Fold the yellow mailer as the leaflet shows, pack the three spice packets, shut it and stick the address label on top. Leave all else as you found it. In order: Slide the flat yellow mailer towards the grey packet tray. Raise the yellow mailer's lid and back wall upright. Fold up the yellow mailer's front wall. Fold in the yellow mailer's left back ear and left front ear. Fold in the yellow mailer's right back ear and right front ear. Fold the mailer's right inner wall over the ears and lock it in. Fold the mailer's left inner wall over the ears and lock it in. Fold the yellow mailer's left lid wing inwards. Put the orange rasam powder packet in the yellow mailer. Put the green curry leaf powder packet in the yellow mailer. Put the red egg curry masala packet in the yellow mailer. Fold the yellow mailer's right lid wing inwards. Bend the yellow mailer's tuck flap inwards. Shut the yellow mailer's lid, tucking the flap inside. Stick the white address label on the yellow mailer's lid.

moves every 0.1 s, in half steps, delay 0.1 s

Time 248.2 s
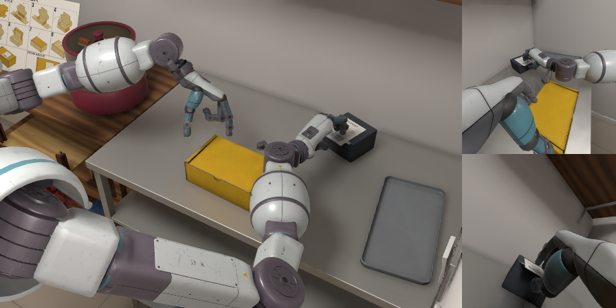C542 R572752550558565548551424541032t521532653i529584655m506585655e515726398 L481737540495587451403485482068t521502653i522382655m509445593e346712555

Rt500502500i500497500m500498500
Rt500506500i500493500m500495500
hold
Rt500505500i500493500m500495500
Rt500505500i500493500m500495500
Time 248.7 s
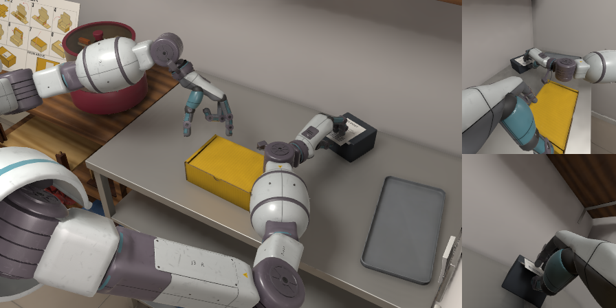C542 R572752550558565548551424542021t522537653i529578655m506580655e515726398 L481737540495587451403485482068t521502653i522382655m509445593e346712555

Rt500504500i500493500m500495500
Rt500505500i501493500m500495500
Rt500505500i501493500m500495500
Rt500505500i500493499m500495500
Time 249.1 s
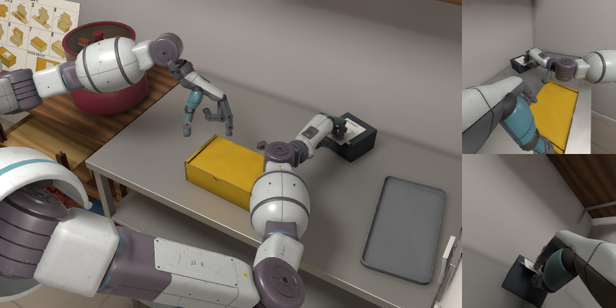C542 R572752550558565548551424542010t522542653i530570655m506574655e515726398 L481737540495587451403485482068t521502653i522382655m509445593e346712555

Rt500505500i500497499m500495500
Rt500502500m500495500
Rt500501499i500499499m500495500
Rt500505498i500496499m500499499
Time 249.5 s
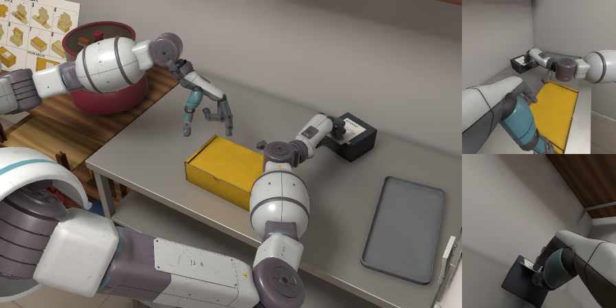C542 R571752550559565548550424541005t522543654i530568655m506569655e515726398 L480737540495587451403485482068t521502653i522382655m509445593e346712555

Rt500509497i499494498m500499498
hold
Rm500498499
Ri500494498
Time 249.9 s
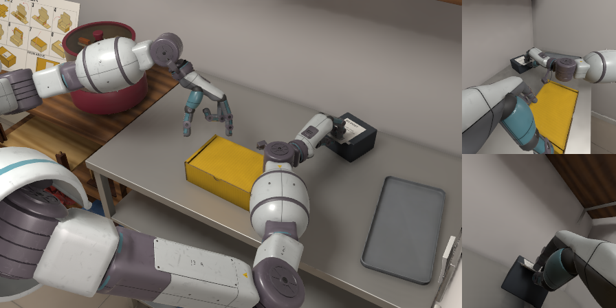C542 R571752550559565548550424541002t521546653i529568655m506569654e515726398 L480737540495587451403485482068t521502653i522382655m509445593e346712555

Rt501507499i500493498
Rt501508498i500492497m500497499
Ri500491497
Rt501509498
hold
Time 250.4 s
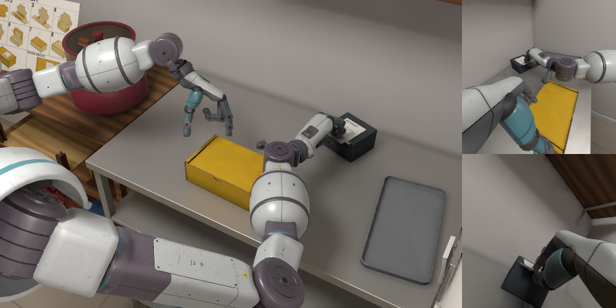C542 R571752550559565548550424541001t521547653i530567655m506569654e515726398 L480737540495587451403485482068t521502653i522382655m509445593e346712555

R500502500500500500500
R500498500501500498500
R497494498501500498500
R492488494502500497500
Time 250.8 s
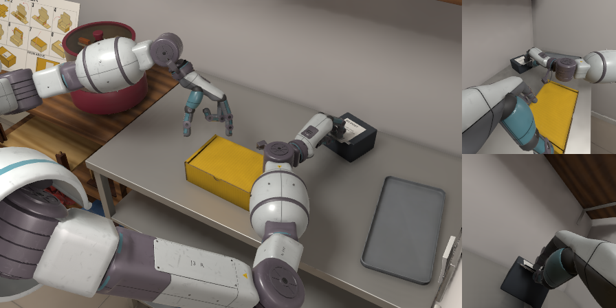C542 R571751550559564549550423541000t522549653i530567655m506568654e515727397 L481737540495587451403485482068t521502653i522382655m509445593e346712555

R485476490503500495500
R481464485504500493500
R486436488507500490500e511488483
R488418490510500488500e515480484
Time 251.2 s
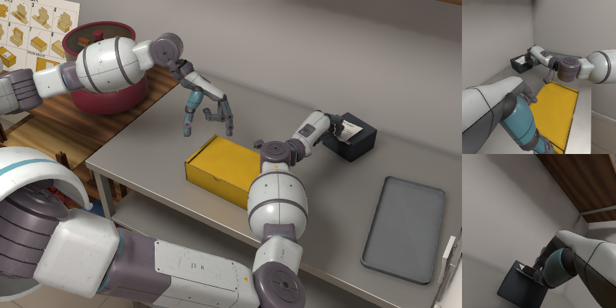C542 R569745547562560550547420538000t522549653i530565654m506568654e516726394 L480737540495587451403485482068t521502653i522382655m509445593e346712555

R474420485509496489500
R449440479504494493500
R428462467502492497500
R413480461501490498500e504498450
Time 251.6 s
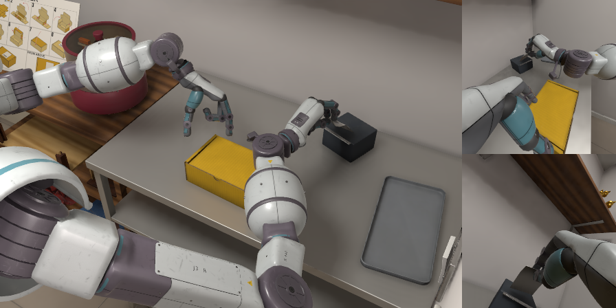C542 R561729544564554555540416535000t522549653i530565654m506568654e518724387 L481737540495587451403484482068t521502653i522382655m509445593e346712555

R409494456500488500500e504498447
R405496459500488500500e500500450
R405500459500490500500e495504456
R404500460500490500500e495504461
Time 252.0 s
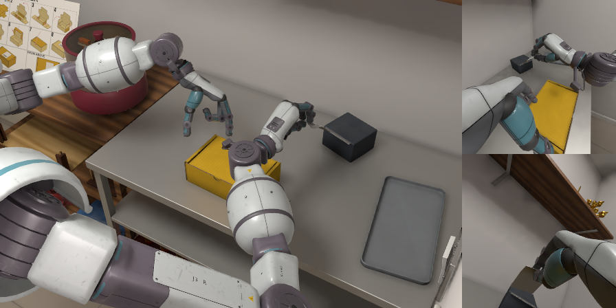C542 R543727536560553560537415538000t522549653i530565654m506568654e518724379 L481737540495587451403485482068t521502653i522382655m509445593e346712555

R403504462500490500500e493508464
R403506462500490500500e489510469
R404508463499490502500e489512473
R403512465499490502500e486516478
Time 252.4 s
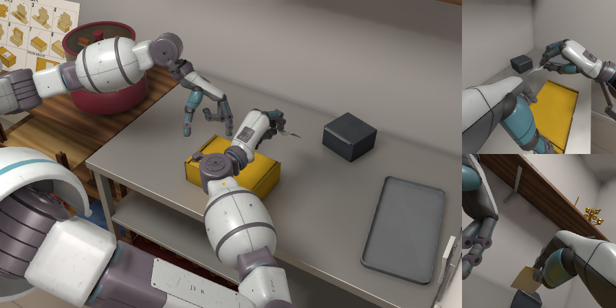C542 R520727527555553565534415540000t522549653i530565654m506568654e516726370 L481737540495587451403485482068t521502653i522382655m509445593e346712555

R402514467500492500500e482522483
R407514470500492500500e482522488
R442510483e489514495
R479506496
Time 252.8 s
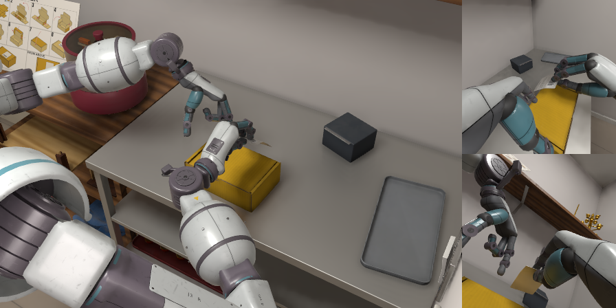C542 R500730520551553568532415543000t522549653i530565654m506568654e513730367 L480737540495587451403485482068t521502653i522382655m509445593e346712555

hold
R502502501
hold
hold
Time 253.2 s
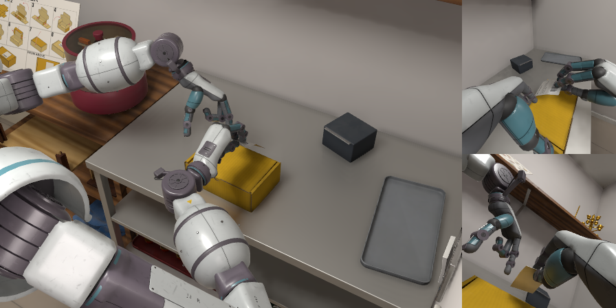C542 R500730520551553568532415543000t522549653i530565654m506568654e513730367 L481737540495587451403484482068t521502653i522382655m509445593e346712555

R494512487508504510500
R490522475516508520500
R490530479512508515500
R495530489e486514493
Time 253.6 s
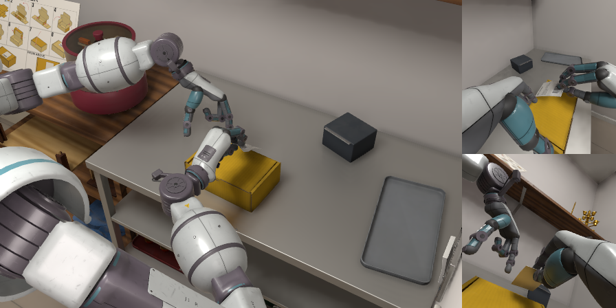C542 R498732518549553569539416537000t522549653i530565654m506568654e510733365 L481737540495587451403484482068t521502653i522382655m509445593e346712555

R494530494e493506493
R494528491500500500500e495506489 L504502498
R492528487e492508487 L511508483
R492530487e492508487 L522512467
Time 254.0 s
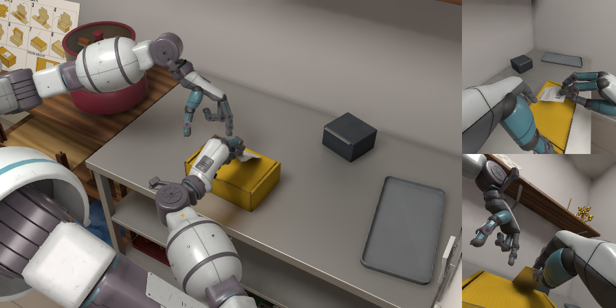C542 R497738516549553569541416535000t522549653i530565654m506568654e508735363 L481737540495587451403485482068t521502653i522382655m509445593e347712555

R492530487e491506489 L524522461
R493534488e491508489 L521532461
R496528492e491506492 L516530472
R496526495e494506494 L509530482
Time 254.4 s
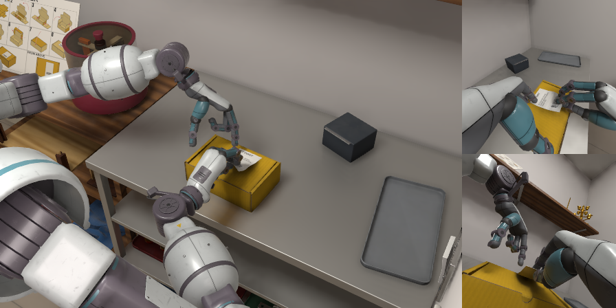C542 R495745513549553570541416535000t522549653i530565654m506568654e506737360 L485741532495587451403484482068t521502653i522382655m509445593e350715553

R497514498 L503528492
L499530497
L499524502
L500524500
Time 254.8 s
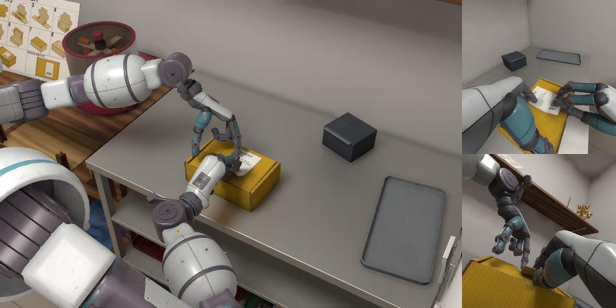C542 R495748512549553569541416535000t521549653i530565654m506568654e505737359 L486747530496587451403485482067t521502653i522382655m509445593e351718552

L500524500
Li498498500
Li497497499
L499520497
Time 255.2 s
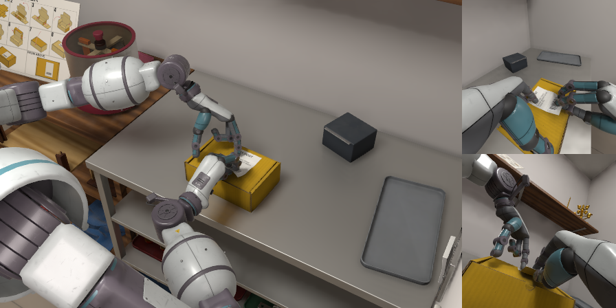C542 R495748512549553569541416535000t521549653i530565654m506568654e505737359 L487748530498587451402488482067t521502653i523384655m509445593e350719551

R502498504t501505498i499495498m500499500 Li496496499
R506490506494500506500t500502499i500498499 Li496496499
R509484508487498513500t500499500i500501500m500501500
R514482512477496521500 Li496495498
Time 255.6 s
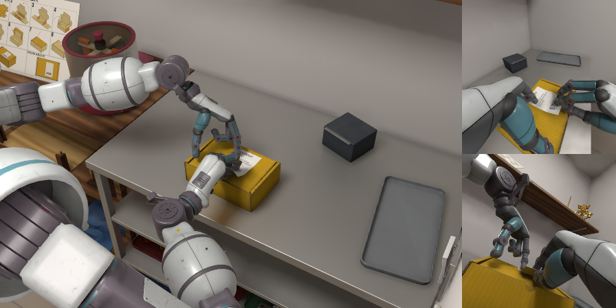C542 R495747512548554569543417536000t521549653i530564654m506568654e505737360 L487748530499587452402489482067t521502653i522384655m509445593e349719551

R516488513465494527500t500499500i500502500m500502500e539456524
R514490514460494531500t500499500e547448534
R510494514457494532500t500496500i500503500m500503500e545446541 Li497495499
R508496513457492529500t500492500i500508500m500507500e540450545
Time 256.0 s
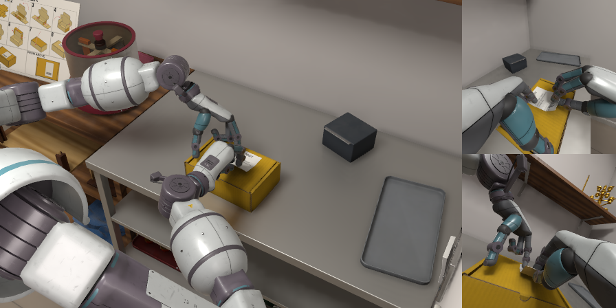C542 R497745514532579553556439556001t521547653i530566654m506570654e515727367 L487748530499587452402489482067t521502653i521383654m509445593e349719551

R506494509459492526500t500490500i500509500e536454548
R501498503465494520500t500491500m500504500e527464539
R495496497471496515500t500494500
R491498492479496510500
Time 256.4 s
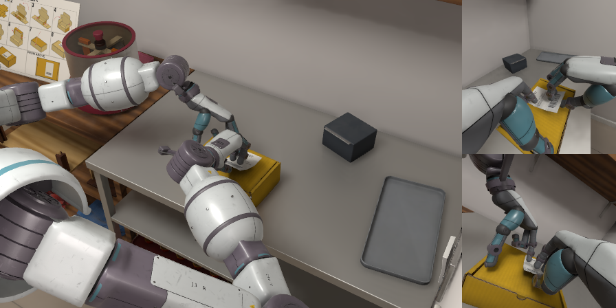C542 R497745515517593533560464571015t521540653i530575654m506576654e520720373 L486748530499587452402489482067t521502653i521383655m509445593e349719551

R487496487484496506500
R490498486486498503500t500502500 Li496493498
R492500487487498501500
R490502486489498502500t500504500
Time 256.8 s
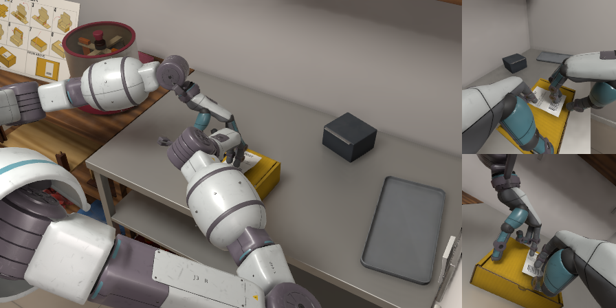C542 R494744511512597521560476576020t521536653i530576654m506576654e522717377 L486748530499587452402489482068t521502653i521382655m509445593e349719551

R490502486489498502500
R494500491
hold
hold
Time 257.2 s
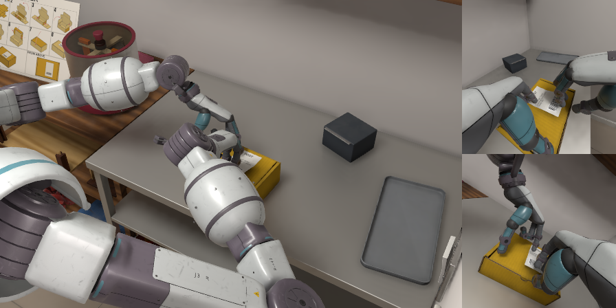C542 R491744508511598514559482579016t521540653i530576654m506576654e522716378 L486748530499587452402489482068t521502653i521382655m509445593e349719551

hold
Li497494498
hold
R506504506
hold
R505504503
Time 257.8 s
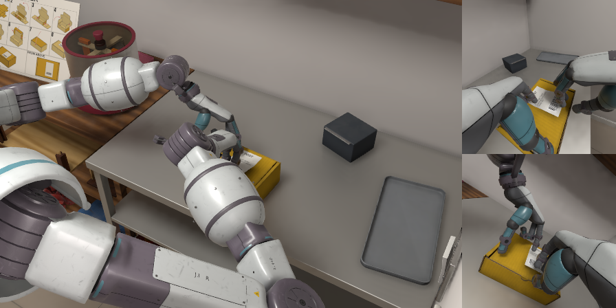C542 R491744508511598514559482578016t521540653i530576654m506576654e522716378 L486748530499587452402489482068t521502653i521382654m509445593e349719551

hold
hold
R521500509490496508500t500498500i500502500m500502500
R538498515480494516500t500495500i500506500m500505500
R538498523476496518500t500491500i500509500m500509500
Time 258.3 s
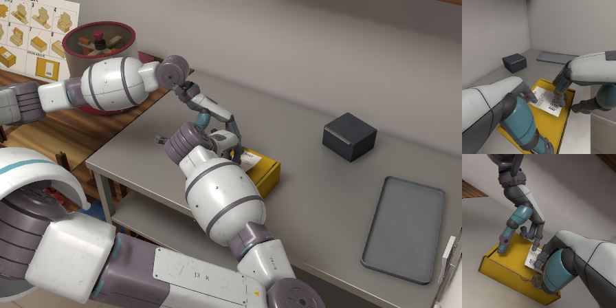C542 R493745508509599512559485580016t521540653i530576654m506576654e523715378 L486748530499587452402489482068t521502653i521382654m509445593e349719551

R523504523476498518500t500489500i500511500m500511500e510480543
R514508519477498516500t500488500i500511500m500511500
R512510515481500514500t500489500i500511500m500511500 Li497494499
R506516509487500508500t500489500i500510500m500510500
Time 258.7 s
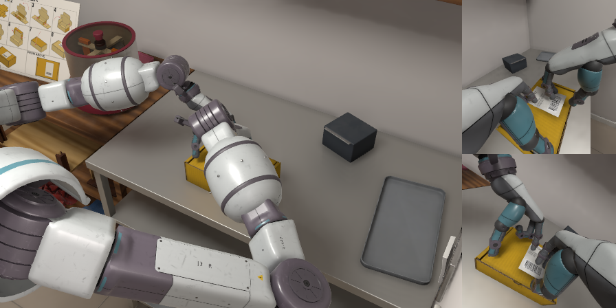C542 R498745512495600493557509582042t521527653i530590654m506590654e525711388 L486748530499587452402489482068t521502653i521382654m509445593e349719551

R505522503494500506500
R504526501
R503526499 L502520501
R498520496 L506516506i497494498
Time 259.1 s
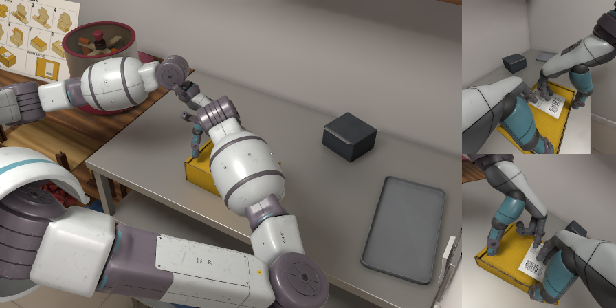C542 R498748512492599489557514581059t521518653i530597654m506597654e524712389 L486748530499587452402489482068t521502653i521382655m509445593e349719551

R494518491m500501501 L509514511
R489518483i500501501m500501501 L512512515
R486518478 L511512517
R483518475494500501500i499497501 L509512516i497494498
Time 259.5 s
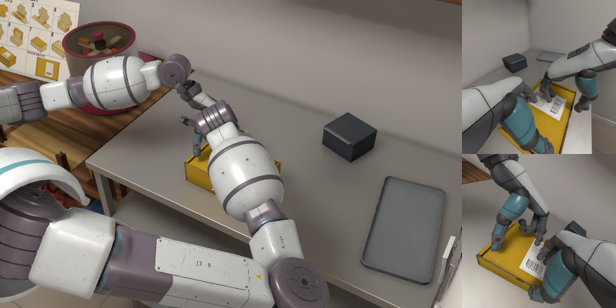C542 R497749510492599491557511581063t521518653i530603654m506599655e524713386 L488748531498587451402487482068t521502653i521381655m509445593e351718551

R483518472i499493501 L507512512i497495498
R483518472i499491500 L504512508
R483518475i500489500
R489518481i500483500
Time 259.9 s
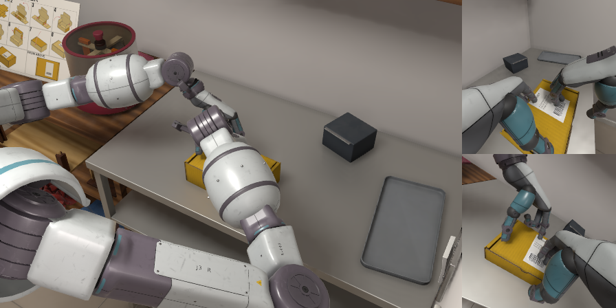C542 R493749506493599492558510581067t521517653i530612655m506599655e524713382 L489748533497587451402487483068t521502653i522381654m509445593e352718551

Ri500477500 Li496496499
Ri500475499
Ri500485498 Li496497499
R500510500i500494499 L501510506
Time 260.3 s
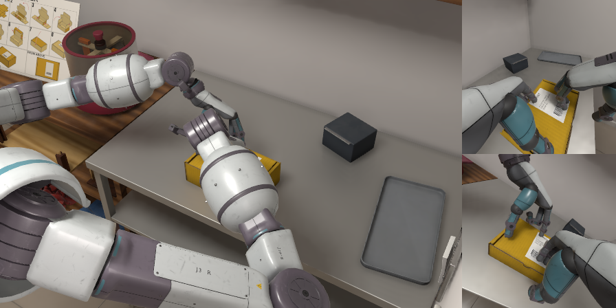C542 R492749504493599491558511581058t521517653i530593655m506599654e524713381 L489748532497587451402487482069t521502653i521380654m509445593e353718551

R500490500i500507500e508488510 L501490506i497498499e508482510
R506464499i500511501m500499500 L497466508
R530434494505500496500m500499500 L475444517506494502500i500501500
R554422483514500490500 L446440527511486498500i502503501
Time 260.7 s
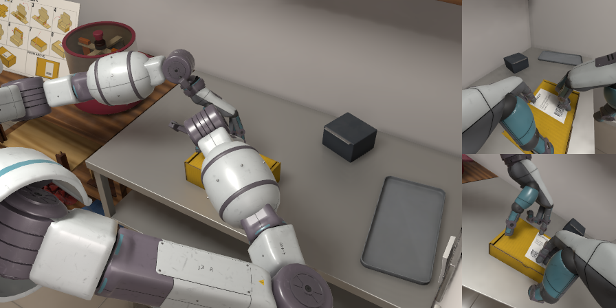C542 R492746504492599489557513581058t521518653i530593654m506599655e525711383 L489745534496587451403485482069t521502653i518378653m509445593e353715553

R571428473518500488500 L429444532515480496500i503503501
R583442469518500491500i500501500e515450416 L424450531517476497500
R592456463516500494500 L424458531518472498500
R598468457514500500500 L422468530521468497500
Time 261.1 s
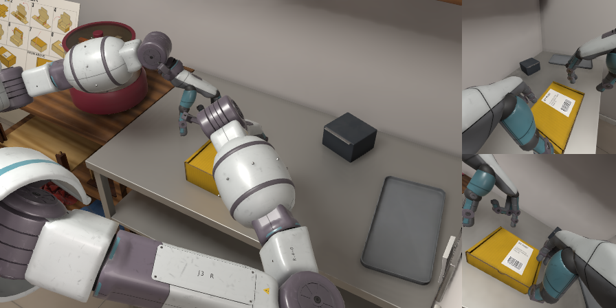C542 R507731499500600501558499582060t521518653i530598654m506598655e529702370 L476733540505592461406491468068t521502653i521381654m509445593e337710557

R600478454514500504500 L418474522523464498500
R593486454513500506500 L415476516523460501500e421476500
R557494468 L418482511522458503500e436478499
R522500488 L430488509521460504500e451484499
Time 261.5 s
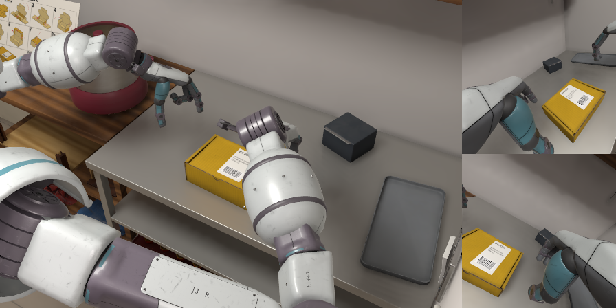C542 R527725490498599510558492581060t521518653i530598654m506598655e528692350 L459726547515597479418500443068t521502653i521381654m509445593e319705558

L458500506512476503500e478494497
L485502504
hold
R500500500 L503502499501500503500
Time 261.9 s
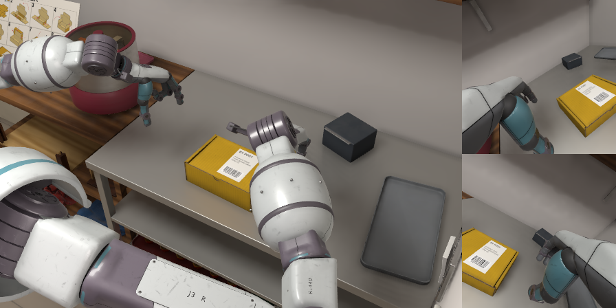C542 R530725489498599511558492581060t521518653i530598654m506598655e528690347 L449725548517598491430505429068t521502653i521381654m509445593e311703557

R498500499502500501500
hold
hold
hold
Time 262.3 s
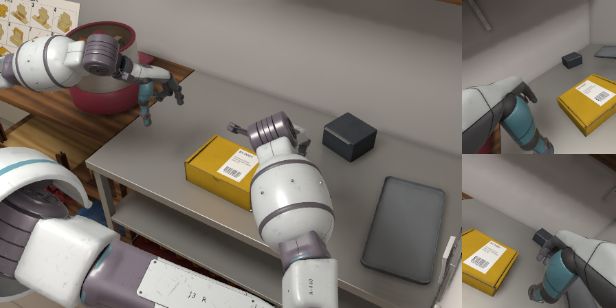C542 R530725489497599512558492581060t521518653i530598654m506598655e528690347 L449725548516598491430505429068t521502653i521381654m509445593e312703557

hold
L500500500
R498500496
hold
hold
